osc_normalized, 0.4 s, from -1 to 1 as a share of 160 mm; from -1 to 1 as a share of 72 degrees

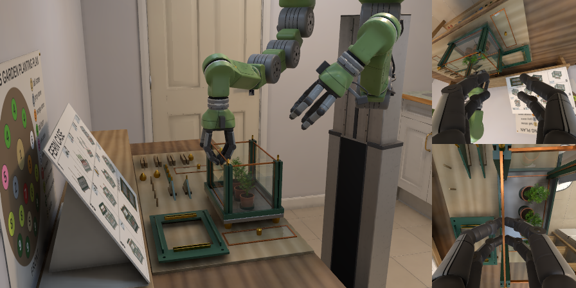R 597 113 175, 0 -2 -100, -97 26 0, 0, tips 18 -6 145, 18 6 146, -18 6 145, -18 -6 145. L 500 353 334, 50 -41 -76, 64 77 0, 52, tips 18 34 147, 18 -33 146, -18 -33 146, -18 34 146. Base. Camera 1160 1140 550, -46 -85 -27, -88 48 -1

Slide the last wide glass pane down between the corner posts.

[-0.005, 0.000, -0.057, 0.000, 0.000, 0.000, 0.99, 0.000, 0.000, 0.000, 0.000, 0.000, 0.000, 0.000, 0.000, 0.000, 0.000, 0.000, 0.000, 0.000, 0.000, 0.000, 0.000, 0.000, 0.000, 0.18, 0.000, 0.000, 0.000, 0.000, 0.000, 0.000, 0.000, 0.000, 0.000, 0.000, 0.000, 0.000, 0.000, 0.000, 0.000]
